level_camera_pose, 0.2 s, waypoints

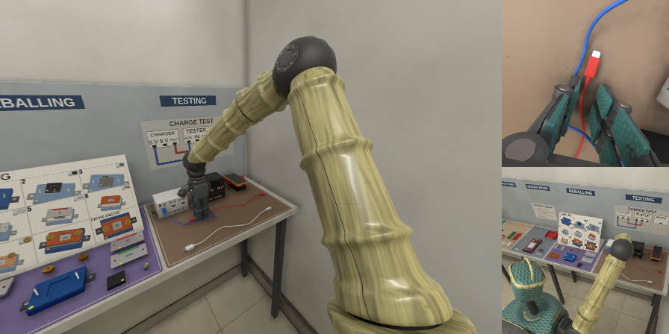R -209 454 647, 0 100 0, -59 0 81, 24. Base. Camera 475, 0 36 93, 100 0 0
R448614412500600500441500581024 B500500500

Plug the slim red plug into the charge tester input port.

R446614409500600500441500581024
